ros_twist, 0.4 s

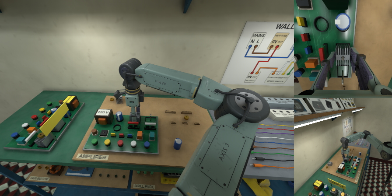R 660 95 65, 0 0 -100, 100 1 0, 42. Base. Head 4 38. Camera 242 6 504, 79 5 -62, 7 -100 0

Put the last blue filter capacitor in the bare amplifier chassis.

twist: {linear: {x: 0.000, y: 0.000, z: 0.030}, angular: {x: 0.00, y: 0.00, z: 0.00}}
gripper: {position: 0.045}
cmd_vel: {linear: {x: 0.000, y: 0.000}, angular: {z: 0.000}}
head: {pan: 0.00, tilt: 0.00}
